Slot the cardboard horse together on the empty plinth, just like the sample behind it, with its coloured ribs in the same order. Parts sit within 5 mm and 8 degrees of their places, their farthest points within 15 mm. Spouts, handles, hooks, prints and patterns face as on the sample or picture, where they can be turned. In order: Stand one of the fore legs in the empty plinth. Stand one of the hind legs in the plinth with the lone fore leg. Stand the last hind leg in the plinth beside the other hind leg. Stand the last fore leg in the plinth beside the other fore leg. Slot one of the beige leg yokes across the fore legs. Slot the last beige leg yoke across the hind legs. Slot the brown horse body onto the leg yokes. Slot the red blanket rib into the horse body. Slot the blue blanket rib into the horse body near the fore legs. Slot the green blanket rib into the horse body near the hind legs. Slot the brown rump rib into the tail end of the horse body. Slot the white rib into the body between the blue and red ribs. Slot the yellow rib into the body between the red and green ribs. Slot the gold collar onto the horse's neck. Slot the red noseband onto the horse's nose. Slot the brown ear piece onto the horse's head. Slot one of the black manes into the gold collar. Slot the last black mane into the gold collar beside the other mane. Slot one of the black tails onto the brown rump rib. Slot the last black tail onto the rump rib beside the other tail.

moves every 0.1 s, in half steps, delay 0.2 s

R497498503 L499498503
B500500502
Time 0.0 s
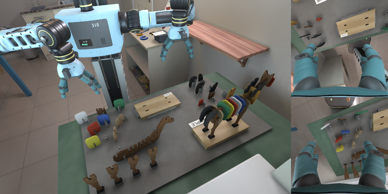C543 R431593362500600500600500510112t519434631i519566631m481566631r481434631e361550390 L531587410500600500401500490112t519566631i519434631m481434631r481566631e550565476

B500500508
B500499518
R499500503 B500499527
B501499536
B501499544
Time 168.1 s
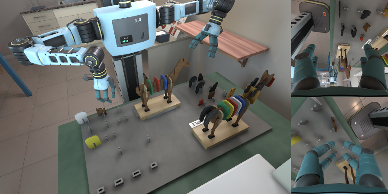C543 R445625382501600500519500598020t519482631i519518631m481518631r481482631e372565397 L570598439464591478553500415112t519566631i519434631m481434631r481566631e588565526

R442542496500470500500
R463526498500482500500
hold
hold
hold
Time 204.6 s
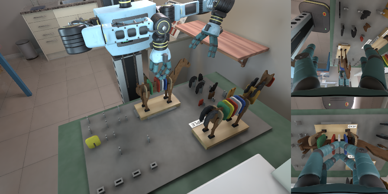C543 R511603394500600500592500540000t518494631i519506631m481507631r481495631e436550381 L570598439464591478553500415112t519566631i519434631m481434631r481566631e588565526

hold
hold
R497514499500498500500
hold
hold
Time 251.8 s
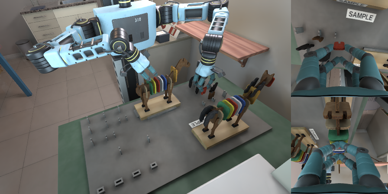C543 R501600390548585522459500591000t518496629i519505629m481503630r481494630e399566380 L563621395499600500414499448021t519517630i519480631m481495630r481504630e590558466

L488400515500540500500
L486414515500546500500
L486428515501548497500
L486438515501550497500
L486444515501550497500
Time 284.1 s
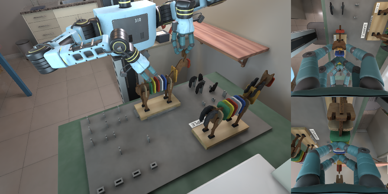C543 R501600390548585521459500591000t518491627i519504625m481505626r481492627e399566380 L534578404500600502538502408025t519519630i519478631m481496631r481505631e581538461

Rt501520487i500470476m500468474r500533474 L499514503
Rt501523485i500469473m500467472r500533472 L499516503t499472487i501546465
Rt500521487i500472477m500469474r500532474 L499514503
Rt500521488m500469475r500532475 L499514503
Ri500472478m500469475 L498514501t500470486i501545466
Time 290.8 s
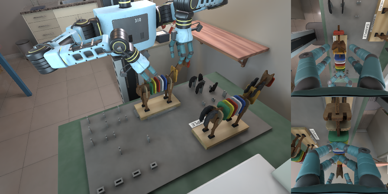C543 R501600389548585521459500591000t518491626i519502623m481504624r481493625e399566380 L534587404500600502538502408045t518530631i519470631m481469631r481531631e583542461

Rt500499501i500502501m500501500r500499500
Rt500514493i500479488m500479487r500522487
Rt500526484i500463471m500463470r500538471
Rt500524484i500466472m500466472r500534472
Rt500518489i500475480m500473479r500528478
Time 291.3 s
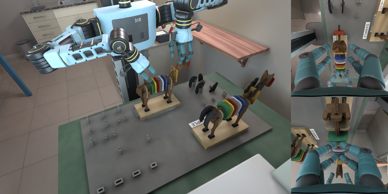C543 R501600389548585521459500591000t518492626i519503624m481504624r481493625e399566380 L534587404500600502538502408045t518530631i519470631m481469631r481531631e583542461

Rt500512494i500483489m500481487r500521486
Rt500506497i500491494m500488493r500513492
Rt500500501i500499500m500497499r500504498
Rt500494503i500508504m500505503r500495503
Rt500490504i500513506m500511505r500490505
Rr500491504
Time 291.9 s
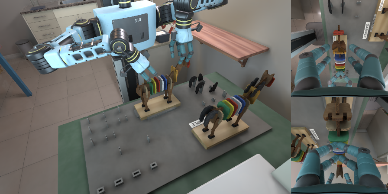C543 R501600389548585521459500591000t518491627i519502623m481504624r481493625e399566380 L534587404500600502538502408045t518530631i519470631m481469631r481531631e583542461

Rt500506497i500490495m500490494r500511494
Rt501520488i500470479m500470478r500531478
Rt501527482i500462468m500462468r500539468
Rt500520487i500472476m500470475r500530475
Rt500514492i500479485m500477483r500524483
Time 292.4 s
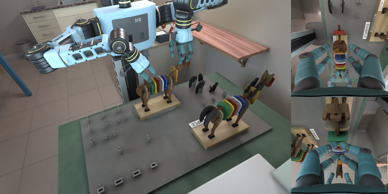C543 R501600389548585521459500591000t518492626i519503624m481504624r481493625e399566380 L534587404500600502538502408045t518530631i519470631m481469631r481531631e583542461

Rt500508496i500487492m500484490r500517490
Rt500502499i500495497m500492496r500508495
Rt500496502i500503502m500501501r500499500
Rt500491504i500513505m500510504r500490504
Rt500491504i500513505m500511504r500490504
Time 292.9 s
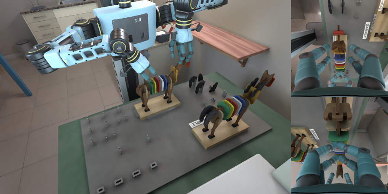C543 R501600389548585521459500591000t519491626i519502623m481504624r481493625e399566380 L534587404500600502538502408045t518530631i519470631m481469631r481531631e583542461

Rt500499501i500502501m500502500r500499500
Rt500514493i500479487m500479487r500522487
Rt500526484i500463472m500463471r500538471
Rt500524485i500467473m500466473r500535473
Rt500518489i500476481m500474479r500528479
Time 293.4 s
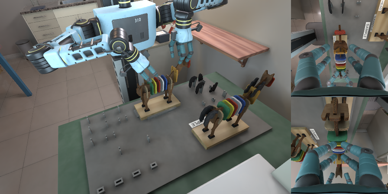C543 R501600389548585521459500591002t519489627i519507626m481507625r481490626e399566380 L534587404500600502538502408045t518530631i519470631m481469631r481531631e583542461

Rt500512494i500483489m500481487r500521486
Rt500506498i500491495m500489494r500513493
Rt500500501i500499500m500497499r500505498
Rt500494503i500508504m500506503r500496503
Rt500491504i500513506m500511505r500490505
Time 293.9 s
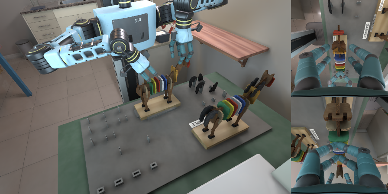C543 R501600389548585521459500591000t519492626i519501623m481503624r481493625e399566380 L534587404500600502538502408045t518530631i519470631m481469631r481531631e583542461

hold
Rt500505497i500490495m500490494r500511494
Rt500520489i500470479m500469479r500531478
Rt500527483i500462469m500462469r500539468
Rt500520487i500472476m500470475r500530474
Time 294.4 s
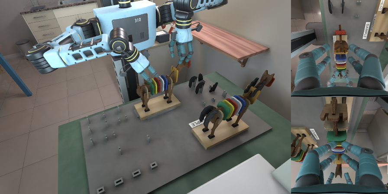C543 R501600389548585521460500591009t518486629i519511628m481511628r481486629e399566380 L534587404500600502538502408045t518530631i519470631m481469631r481531631e583542461

Rt500515491i500480484m500477482r500524482
Rt500509495i500487491m500484489r500517489
Rt500503499i500495497m500492495r500509495
Rt500497502i500504502m500501501r500499500
Rt500491504i500513506m500510505r500490504
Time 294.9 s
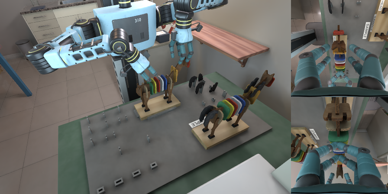C543 R501600389548585521459500591000t518491626i519501623m481503624r481493625e399566380 L534587404500600502538502408045t518530631i519470631m481469631r481531631e583542461

R501500502t500490504i500513505m500511505r500490504
Rt500498501i500502501m500502500r500499500
R503502503t500514493i500478487m500479486r500522487
Rt500526484i500463471m500463470r500538471
Rt500524485i500466473m500466473r500534473
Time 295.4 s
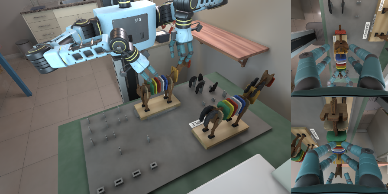C543 R501600389548585521460500591008t518486629i519511627m481511627r481487628e399566380 L534587404500600502538502408045t518530631i519470631m481469631r481531631e583542461

Rt500518489i500475481m500474480r500528479
Rt500512493i500483488m500481487r500521486
Rt500506497i500491495m500489493r500513493
Rt500500501i500499500m500497499r500504499
Rt500494503i500508504m500506503r500495503
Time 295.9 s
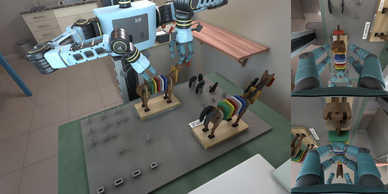C543 R502600390548585521459500591000t518492626i519501623m481503624r481493625e400566380 L534587404500600502538502408045t518530631i519470631m481469631r481531631e583542461

Rt500491504i500513505m500511505r500490504
Ri500512505r500490504
R501496502t500493503i500510504m500510504r500491503
R501494502t500493502i500509503m500509503r500493502
R501492502i500508502m500508502r500495502
R501488502i500505501
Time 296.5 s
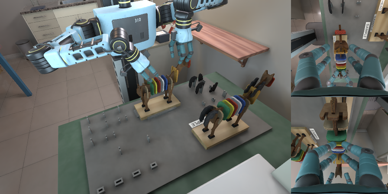C543 R502600390548585521460500591013t518485629i519514628m481514629r481483629e400566380 L534587404500600502538502408045t518530631i519470631m481469631r481531631e583542461

R499486503t501500501i500502501m500502501r500499501
R499486503r500501500
Rt500501500i500499501m500499500
Rt500501500
Rm500498500r500501500
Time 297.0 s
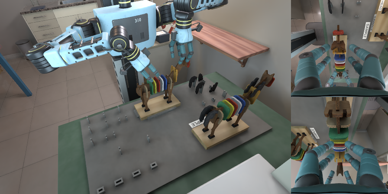C543 R502598390548585521459500591024t519480632i519520631m481521631r481479631e400565380 L534587404500600502538502408045t518530631i519470631m481469631r481531631e583542461

Rt500501500i500499500r500501500
hold
Rr500501500
Rt500506500i500495500m500495500r500505500 L499492503t500490500i500510500m500509500r500491500
R500500500500498500500 L499478503t500488500i500512500m500512500r500488500
Rt500506500i500495500m500495500r500505500 L503454503m500512500r500488500
R500500500t500506500i500495500m500495500r500505500 L516426505t500493498i500511497m500511497r500489497
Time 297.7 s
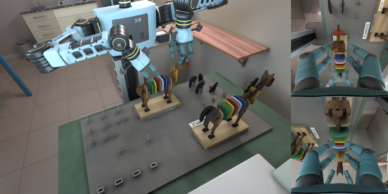C543 R502597389548585521459500591018t519484631i519517631m481517631r481482631e400565380 L534586404500600502538502408037t518526631i519473631m481472631r481527631e583542461

R500500500500498500500t500506500i500495500m500495500r500505500 L538420513t500483493i500527488m500525489r500475489
Rt500506500i500495500m500495500r500505500 L575448521t500470484i500543473m500540475r500460475
Rt500506500i500495500m500495500r500505500 L604492528t500476488i500534479m500532480r500468480
Ri500495500m500495500r500505500 L620538531499502498500t500510505i500485507m500487506r500513506
Ri500495500m500495500r500505500 L597548524m500487506
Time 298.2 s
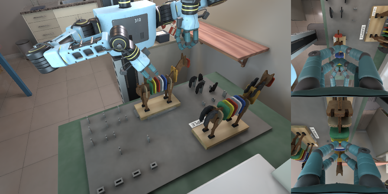C543 R502598389548585522458500591002t519493631i519510631m481510631r481489631e401565380 L541575405499600502538502408000t518507626i519498624m481495625r481505625e583539464

Rt500504498i500495498m500496498r500505498 L558536516
Rt500507496i500489495m500491496r500509496 L523516507499500498500t500505502
Rt500504498i500494497m500496498r500505498
Rt500504498m500496498
Rr500504498
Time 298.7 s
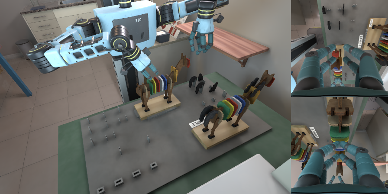C543 R502598389548585522458500591000t519496631i519507631m481506631r481494631e401565380 L556581409500600501537501407018t518517631i519483631m481483631r481517631e590545474

hold
Rt500503498 L501500504
L505502503
L508506504
Rt500503499i500495498 L510508505
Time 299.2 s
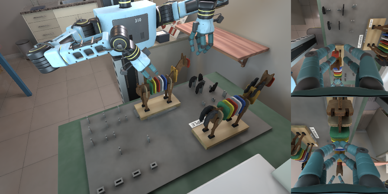C543 R502598389548585522458500591000t519495631i519508631m481506631r481494631e401565380 L556581409500600501538501407019t518518631i519482631m481482631r481518631e590545474

R501500502 L528522509
L560546516
Ri500496498 L588572523
L604590528
L604602528
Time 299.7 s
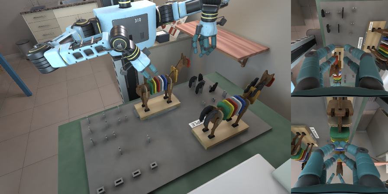C543 R502598389548585522458500591000t519495631i519507631m481506631r481494631e401565380 L562586410500600501537501407019t518518631i519482631m481482631r481518631e591547477

R499498503t500502499 L595614525499502498500
L579626522
Rr500503499 L563636517
Rm500497498r500503498 L544638513
L527634510e502530506
